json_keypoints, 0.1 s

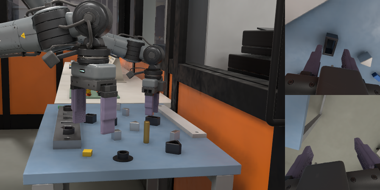R 331 -376 152, 0 0 -100, 51 -86 0, 94. L 582 163 55, 0 0 -100, -55 -83 0, 46. Base. Camera 290 -1086 333, 20 97 -17, 98 -19 3
{"right": {"points": [330.8, -376.2, 272.3, 302.1, -327.1, 152.3, 360.3, -425.1, 152.3]}, "left": {"points": [582.1, 163.6, 175.3, 563.8, 136.1, 55.3, 600.2, 190.9, 55.2]}, "base": [0.0, 0.0, 0.000]}

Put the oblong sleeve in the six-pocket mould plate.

{"right": {"points": [329.8, -376.5, 272.0, 300.9, -327.3, 152.1, 359.1, -425.3, 152.0]}, "left": {"points": [588.2, 167.1, 172.3, 568.6, 140.6, 52.3, 607.7, 193.4, 52.2]}}
